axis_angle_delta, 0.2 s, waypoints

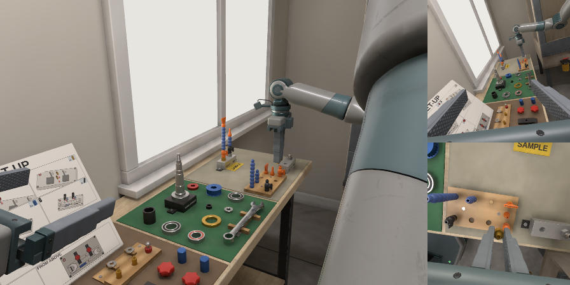R 622 -435 93, -1 0 -100, 23 -97 0, 18. L 453 397 329, 46 -86 -22, -89 -42 -19, 128. Base. Camera 37 539 525, 65 -69 -31, -73 -68 -1

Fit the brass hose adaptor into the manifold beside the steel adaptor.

right position: 1.5 -5.7 -0.7; rotation: -0.73 -0.68 -0.06 0.3; gripper: 0.0
left position: 0.0 0.0 0.0; rotation: 0.17 -0.98 -0.05 0.1
base: 0.0 0.0 0.0
